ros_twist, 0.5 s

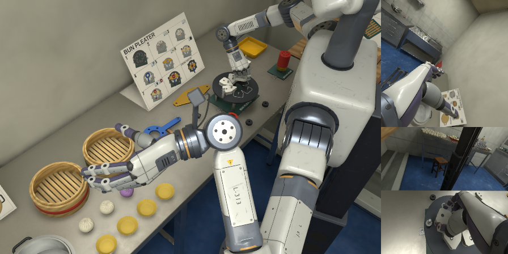R 338 -523 114, -26 -21 -94, -63 78 0, 24, tips 16 20 124, 15 72 125, 6 45 63, -10 43 56, -22 42 51. L 438 474 667, 98 -4 -22, -3 -100 4, 96, tips 15 12 123, 21 -106 124, 4 -106 125, -13 -107 122, -28 -104 102. Base. Camera 158 839 1220, 20 -64 -74, -94 -35 4

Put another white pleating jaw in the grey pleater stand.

right_twist: {linear: {x: 0.002, y: 0.001, z: -0.019}, angular: {x: 0.00, y: 0.00, z: -0.01}}
right_gripper: {position: 0.009}
right_thumb: {thumb_x: 0.000, thumb_y: 0.000, thumb_z: 0.000}
right_index: {index_x: 0.000, index_y: 0.000, index_z: 0.000}
right_middle: {middle_x: 0.000, middle_y: 0.000, middle_z: 0.000}
right_ring: {ring_x: 0.000, ring_y: 0.000, ring_z: 0.000}
right_little: {little_x: 0.000, little_y: 0.000, little_z: 0.000}
left_twist: {linear: {x: 0.000, y: 0.000, z: 0.000}, angular: {x: 0.00, y: 0.00, z: 0.00}}
left_gripper: {position: 0.096}
left_thumb: {thumb_x: 0.000, thumb_y: 0.000, thumb_z: 0.000}
left_index: {index_x: 0.000, index_y: 0.000, index_z: 0.000}
left_middle: {middle_x: 0.000, middle_y: 0.000, middle_z: 0.000}
left_ring: {ring_x: 0.000, ring_y: 0.000, ring_z: 0.000}
left_little: {little_x: 0.000, little_y: 0.000, little_z: 0.000}
cmd_vel: {linear: {x: 0.000, y: 0.000}, angular: {z: 0.000}}
